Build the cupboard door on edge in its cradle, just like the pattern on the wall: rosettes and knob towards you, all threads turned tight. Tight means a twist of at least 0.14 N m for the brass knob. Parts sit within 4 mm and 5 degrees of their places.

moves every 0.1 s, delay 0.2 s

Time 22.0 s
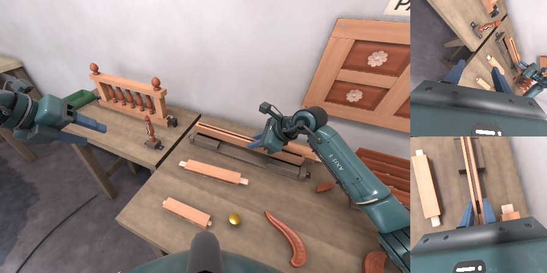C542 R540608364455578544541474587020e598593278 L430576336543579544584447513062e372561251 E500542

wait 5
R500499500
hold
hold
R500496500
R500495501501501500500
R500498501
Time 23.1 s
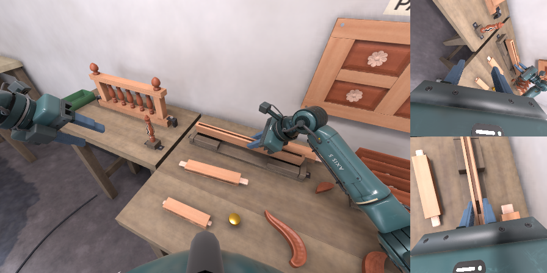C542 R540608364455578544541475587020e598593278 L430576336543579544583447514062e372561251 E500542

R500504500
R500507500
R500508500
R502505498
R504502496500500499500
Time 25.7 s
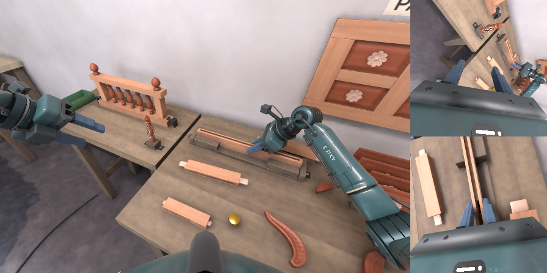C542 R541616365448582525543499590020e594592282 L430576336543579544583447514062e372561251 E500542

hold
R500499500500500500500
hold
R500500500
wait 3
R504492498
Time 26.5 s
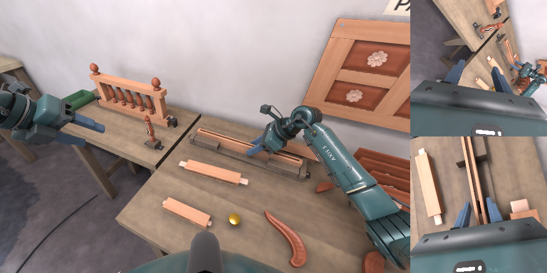C542 R541616365449582525543499590036e594592282 L430576336543579544583447514062e372561251 E500542

R510484495500501500540
R516474492499502500540
R517471490497504501537
R514469488491513501500
R511472486485523501500e504495502
R508475486481529502500e499496505
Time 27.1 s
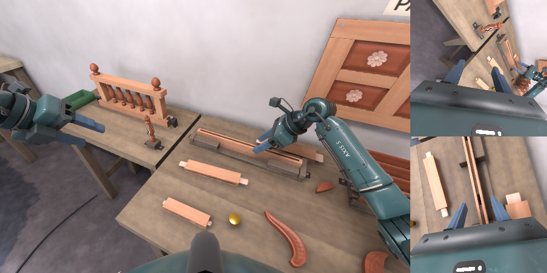C542 R548606361449582525547503588063e600589282 L430576336543579544583447514062e372561251 E500542

R507478486480531502500e499494507
R506480488480532502500e507486507
R505482491481533501500e515478507
R506484494482534501500e519472507
R506487495483534501500e517472507
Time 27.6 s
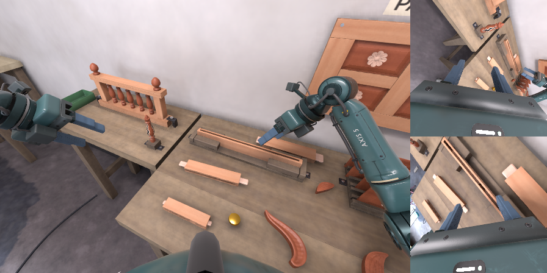C542 R552594354459589521584528547078e603583285 L430576336543579544583447514062e372561251 E500542

R506489498483534501500e512475507
R506492500484534500500e506480508
R506494503485535500500e504479509
R506497505486536499500e504478509
R506499508487536499500e500482510
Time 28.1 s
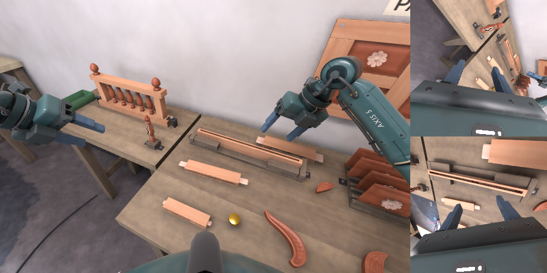C542 R555588353470594516593533481078e608571289 L430576336543579544583447514062e372561251 E500542

R506501510488536498500e495487511
R506504513488536498500e493488511
R506506515489536498500e491489512
R506509517490536497500
R506511519491537496500
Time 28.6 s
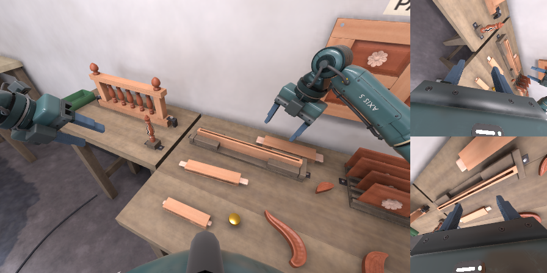C542 R558588358481598510561520423078e606563294 L430576336543579544583447514062e372561251 E500542

R506514522492537496500
R506516525494537496500
R506518527494537495500
R506520528495536494500
R505523526496532495500
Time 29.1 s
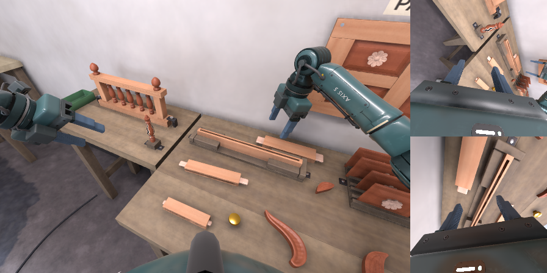C542 R561595369492600505500505400078e595561302 L430576336543579544583447514062e372561251 E500542

R504526521497526496500
R503526513498515498500
R501523505500506499500
R500514500
R500505500
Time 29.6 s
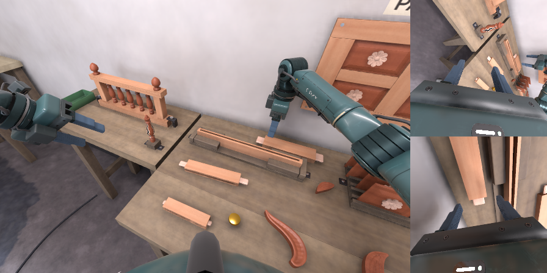C542 R563607379500600500457500410078e583561307 L430576336543579544583447514062e372561251 E500542

hold
R500500500
hold
hold
R502508499
R504517499500500499500
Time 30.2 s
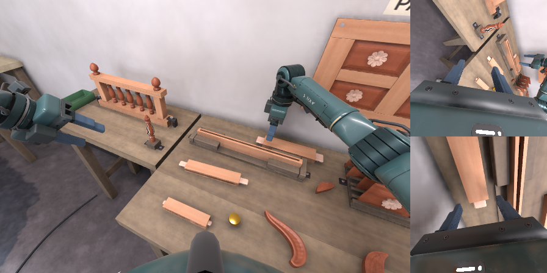C542 R563609379500600501457500410078e584562307 L430576336543579544583447514062e372561251 E500542

R505524499
R504526499501500499500
R503525500
R501521500
R499511500
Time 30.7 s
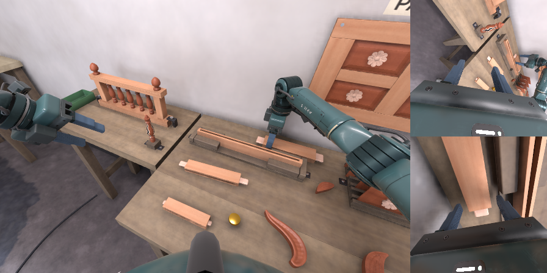C542 R565621379501600501457502410078e583566305 L430576336543579544583447514062e372561251 E500542

R500504500
R501502500500500500460
R500502500500500500460
R501501500500500500460
R500500500500500500460
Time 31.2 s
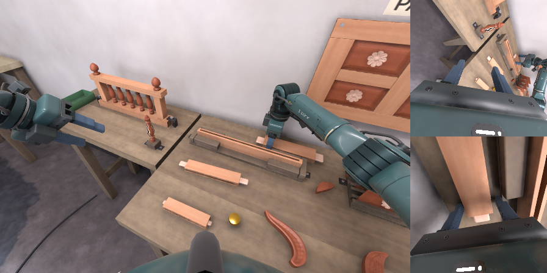C542 R565623379501600501457501410063e582567305 L430576336543579544583447514062e372561251 E500542

R500499500500500500490
R500499500500500500490
R500499500500500500490
hold
hold
hold
R500500500
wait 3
R500490500 L503498499503505502516
R499479500500499500500 L506496497506511504500
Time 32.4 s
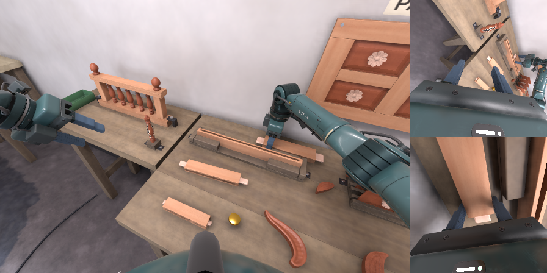C542 R565624379501600501457501410058e582567305 L430576336543579544583447514062e372561251 E500542

R498468498500496501500 L511492495510518507500
R494464494499491504500 L514490494513524509500
R488469488497480508500 L517489493516528511500
R483478482496470512500 L518489492517530512500
R479484478496465514500 L519488492518530512500
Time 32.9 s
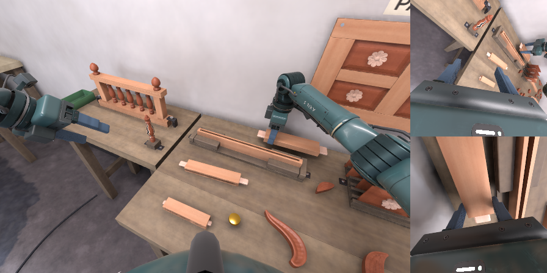C542 R563611377497600500466499406058e587563305 L435573334547577543588457481078e373562252 E500542

R479485477497465515500 L519487492518530512500
R478484477498465516500 L518487491519530511500
R479484477500465517500 L518488491519530511500
R479484477501466518500 L518488492520530511500
R479484478503467519500e509496497 L518487493520529511500
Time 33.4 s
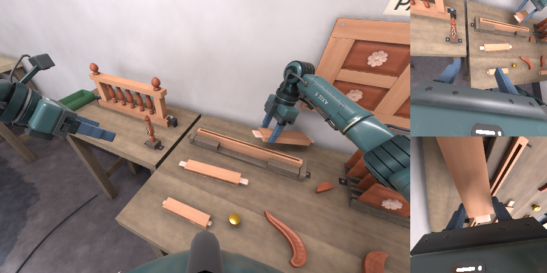C542 R553602366475596486528494404058e591564303 L444567329553574541569490428078e374563257 E500542

R479483478505467521500e512493496 L518488492521529511500
R480482477506468522500e512494496 L519488491521529511500
R480483477507470522500 L518488492522528510500
R479483478509470523500 L518487492522528510500
R479483478511471524500e506504495 L518487492523528510500
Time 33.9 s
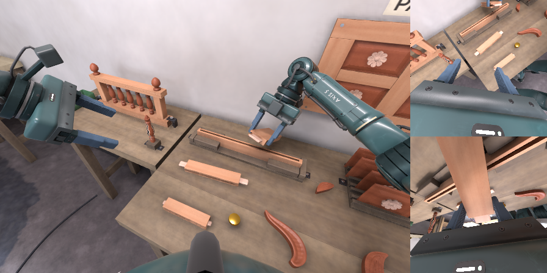C542 R542594354455584471575519437058e596563301 L454560325559571538522531408078e377566263 E500542

R480482478511473525500e506504494 L518487492523528510500
R481482478512475526500e504509494 L519488492523527510500
R480482478514476527500 L518488492524527510500
R480482479515477528500 L518488492524527509500
R480482478516478529500 L518487491524527509500
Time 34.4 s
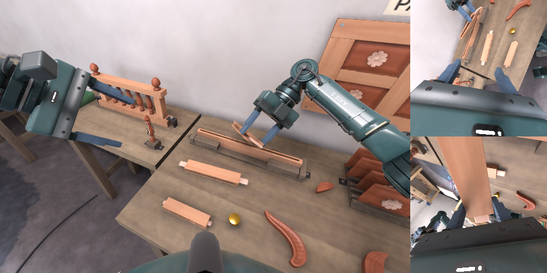C542 R531585342438567459577562486058e597567298 L464554321565567536471566430078e382567271 E500542

R480482478517480529500 L518487491525526509500
R480482478518482529500 L518487492526525508500
R480482479518484530500 L518488492526525508500
R481482479519486531500 L518488492526525508500
R481481479520488532500 L518487492526525508500
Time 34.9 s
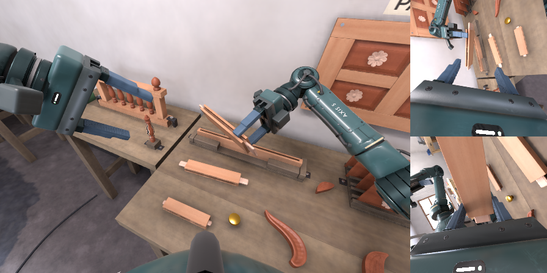C542 R521576330426545450533589531058e595577295 L473547317571562534438577486078e387567279 E500542

R481481479520489532500 L518487491527525508500
R481481479521491532500 L518488491528524508500
R482482479521493531500 L518488492528523507500
R483482480520495531500 L519490493526522507500
R484483481519496529500 L520494495522520506500e519500516
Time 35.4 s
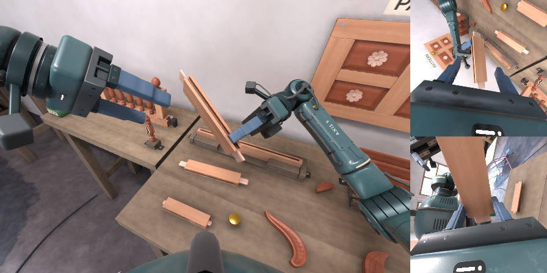C542 R511566319418519446475574563058e590589289 L482541313576558530435559549078e394566287 E500542

R487487486515497523500 L520501499514512504500
R492491490510498516500 L518507503
R496496495505499508500 L511507503501501500500
hold
hold
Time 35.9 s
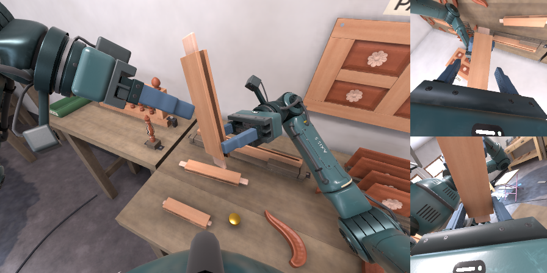C542 R505560312418499443447539575058e582596285 L492540312578556528446537576078e401567293 E500542

R500500500
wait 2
L506504502
L512509505499500500500
L517514507
L518514507499500500500
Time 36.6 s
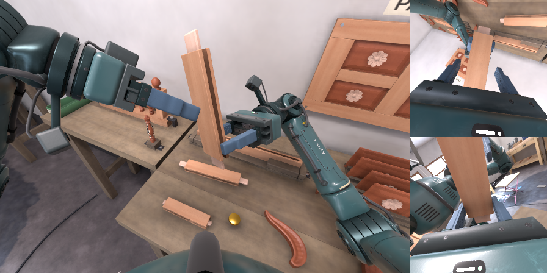C542 R505560311418499442447538575058e582596285 L494542313578556528447537576078e402568294 E500542

L518513506
L515511505
R500500500500500501500 L509506503
L503502501
hold
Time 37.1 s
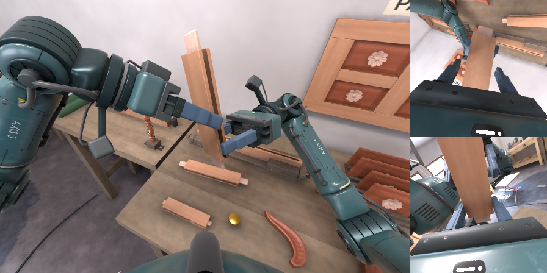C542 R505560311418499442447538575058e582596285 L502549316578557527446538575078e407571295 E500542

R500499500 L500500499500500500460
L500500499500500500460
L499500500500500500460
L499500500500500500460
L500500500500500500460
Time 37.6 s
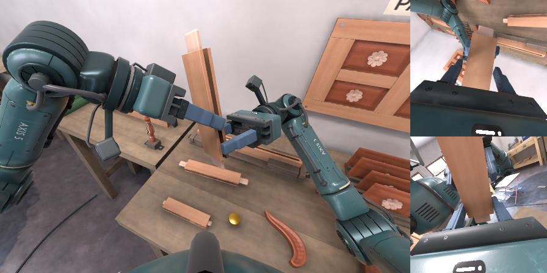C542 R505559311418499442446538575058e582596285 L503549316578556527446538575061e407571295 E500542

L500500500500500500490
L500500500500500500490
L500500500500500500490
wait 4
R500500500500500500520
hold
hold
hold
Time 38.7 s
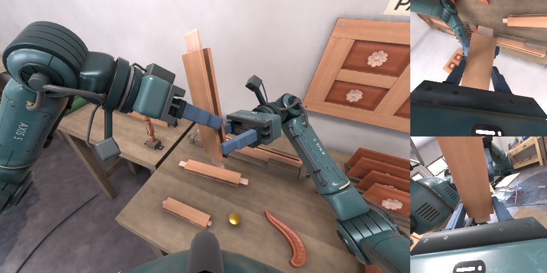C542 R505559311418499442446538575068e582596285 L503549316578557527446538575058e407571295 E500542

hold
hold
R504500503
R512500508
R521500513500500499500
R528501517
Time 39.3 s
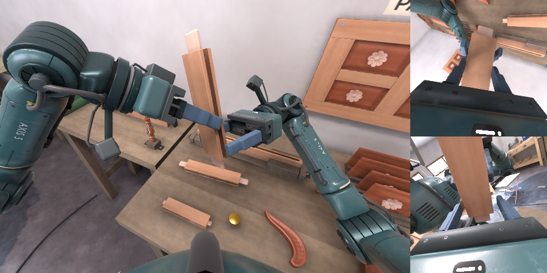C542 R507559313418499442446538575078e583596285 L503549316578557527446538575058e407571295 E500542

R534497511497504494500
R538491497493509486500
R540486481490514479500e551487476 L500499504501498501500
R541485472487517474500 L499499512503494503500
R541487471485520472500 L498502526506489506500
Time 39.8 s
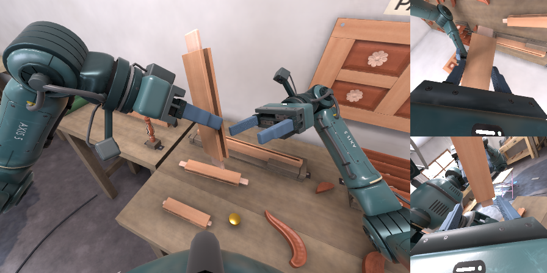C542 R524556314413510452463552577078e599590281 L503549317577557528445538575058e407571296 E500542

R542490474484522473500 L497508540508485508500
R542496479484523475500 L497515550508484509500
R543501484485525477500 L497521555508485509500e510501505
R543505490485527479500e533461446 L497526555508487508500
R542510495486528481500e518479453 L497529553507489506500
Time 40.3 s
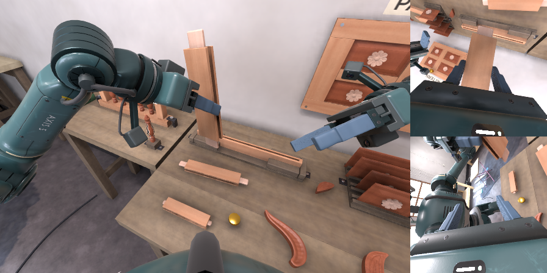C542 R546553302411543482524575561078e628570258 L501554338560562551425520563058e411567299 E500542

R542515500487529483500e506499463 L497530552505490505500
R544521505488532485500e499510468 L498531552505490505500
R547526510489534487500 L499532551505491505500
R548531516490535488500 L498532550505492505500
R547534520491535490500 L498531546504493504500
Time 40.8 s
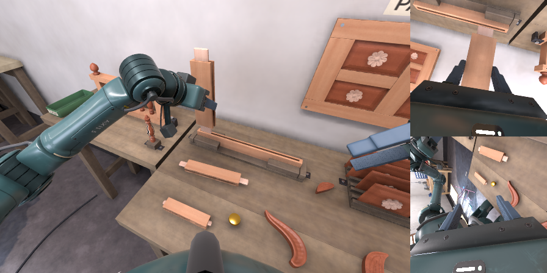C542 R569561303427566516568571518078e632569238 L500570365542561566413506549058e416571300 E500542

R545536522493534492500 L500527538503495503500
R540533521495530493500 L502523527502497502500
R530526516496523495500 L504519518
R519517510498515497500 L504514510
R509508505 L502507504
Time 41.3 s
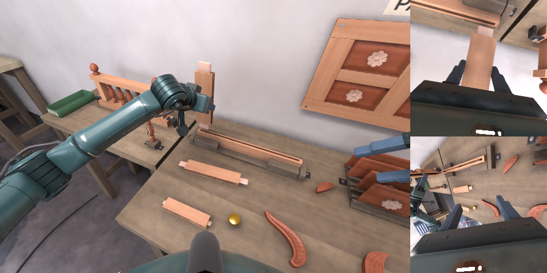C542 R589577313453578541574561470078e628576229 L500584382534561572409500542058e423573302 E500542

hold
R500501500 L500500500
hold
hold
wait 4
L500499499
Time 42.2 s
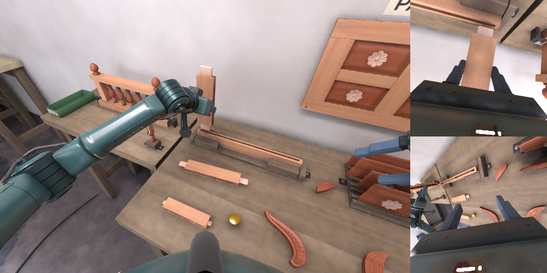C542 R591579314456579543572560465078e628577229 L500586383534560572409500542058e424574302 E500542

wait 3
L499501500500500499500
L498502500
L498504500
L499505500
L500506500
L500505500e502506497
